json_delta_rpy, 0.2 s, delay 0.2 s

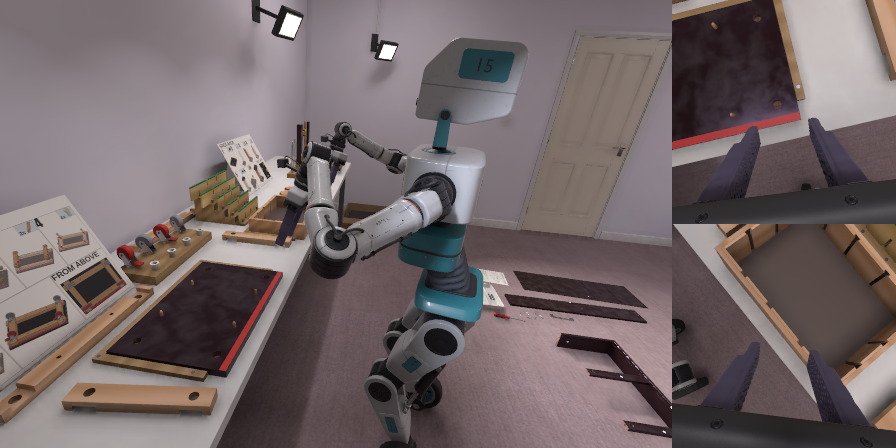R 544 -212 160, 18 29 -94, 85 -53 0, 58. L 426 303 160, 34 5 -94, 16 -99 0, 60. Base. Camera -21 1048 569, 34 -86 -39, -92 -39 6

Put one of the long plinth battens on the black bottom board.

{"base": {"forward": 45.4, "left": 3.2, "turn_left": 7.1}}
